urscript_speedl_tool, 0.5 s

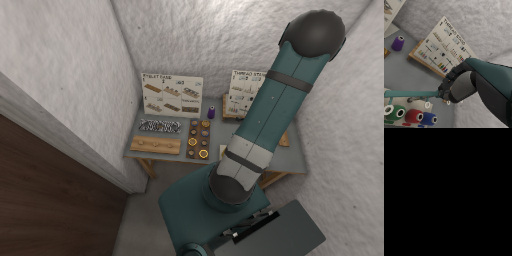R 317 741 479, 13 99 -4, 37 -1 93, 20, tips 15 27 124, 21 62 125, 4 62 125. Base. Camera 1073, 0 86 52, 100 0 0

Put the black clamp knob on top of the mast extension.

speedl(in_tool([-0.026, 0.006, 0.013, 0.02, -0.01, 0.06]), a=5)
rq_move(240)
set_thumb([0.000, 0.000, 0.000])
set_index([0.000, 0.000, 0.000])
set_middle([0.000, 0.000, 0.000])
set_base([0.000, 0.000, 0.000])
